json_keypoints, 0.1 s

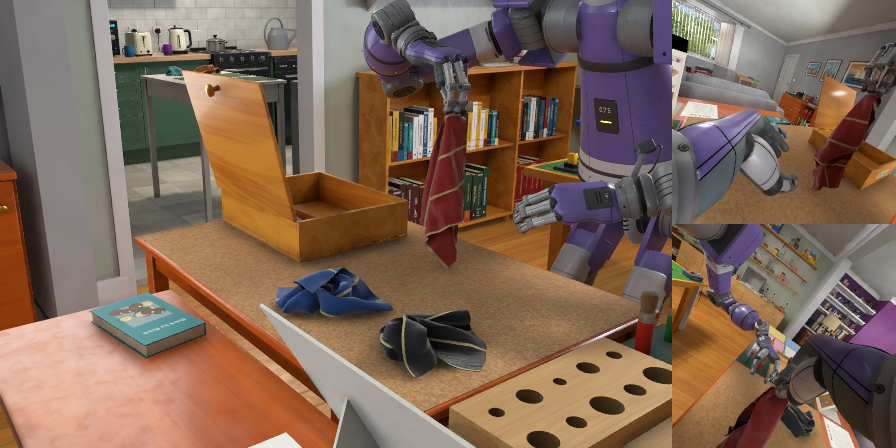R 408 -55 1078, 0 34 -94, -1 94 34, 0, tips 14 41 124, 20 52 126, 4 55 124, -12 48 121. L 402 127 921, 1 -84 -54, -97 13 -22, 36, tips 15 -21 124, 21 -73 125, 4 -72 125, -12 -73 121. Base. Camera 1264 825 1239, -53 -79 -30, -83 56 -1
{"right": {"points": [408.2, -95.8, 1190.7, 408.2, -64.7, 1074.3, 408.1, -45.9, 1081.1], "thumb": [14.4, 40.7, 124.1], "index": [20.3, 52.2, 126.1], "middle": [4.3, 55.2, 124.0], "ring": [-12.2, 48.3, 121.2]}, "left": {"points": [401.0, 228.6, 985.2, 374.9, 130.8, 914.8, 429.2, 123.7, 926.9], "thumb": [15.1, -21.3, 124.0], "index": [21.0, -72.6, 125.0], "middle": [4.0, -72.2, 125.4], "ring": [-12.5, -72.8, 121.3]}, "base": [0.0, 0.0, 0.000]}

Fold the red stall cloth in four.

{"right": {"points": [408.2, -95.8, 1190.7, 408.2, -64.7, 1074.4, 408.1, -45.8, 1081.1], "thumb": [18.1, 68.9, 110.1], "index": [19.3, 31.0, 116.1], "middle": [4.7, 50.7, 121.4], "ring": [-12.1, 48.1, 121.1]}, "left": {"points": [400.9, 228.6, 985.2, 374.9, 130.8, 914.8, 429.1, 123.7, 926.9], "thumb": [15.0, -21.4, 124.0], "middle": [3.9, -72.2, 125.5], "ring": [-12.6, -72.2, 121.4]}}
